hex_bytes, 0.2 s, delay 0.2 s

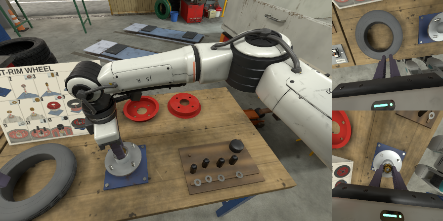R -147 423 234, 1 100 0, 34 0 -94, 31. L -397 366 118, 0 100 0, 99 0 16, 12. Base. Camera 1364, 0 72 69, 100 0 0

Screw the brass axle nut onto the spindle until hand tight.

8008008007FE7FF7F5EBC800800800800800800E78800800800
